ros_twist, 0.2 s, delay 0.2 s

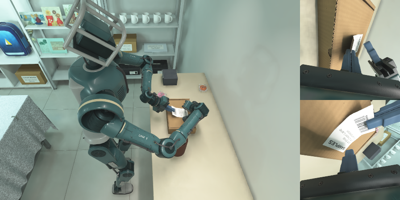R 517 17 92, -11 69 -71, -77 40 50, 0. L 430 16 82, 80 -12 -59, 59 -7 81, 0. Base. Camera 183 -682 960, 10 67 -73, 99 -14 0

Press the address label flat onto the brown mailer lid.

right_twist: {linear: {x: -0.009, y: -0.018, z: -0.045}, angular: {x: 0.00, y: 0.00, z: 0.00}}
right_gripper: {position: 0.000}
left_twist: {linear: {x: 0.000, y: 0.000, z: 0.000}, angular: {x: 0.00, y: 0.00, z: 0.00}}
left_gripper: {position: 0.000}
cmd_vel: {linear: {x: 0.000, y: 0.000}, angular: {z: 0.00}}
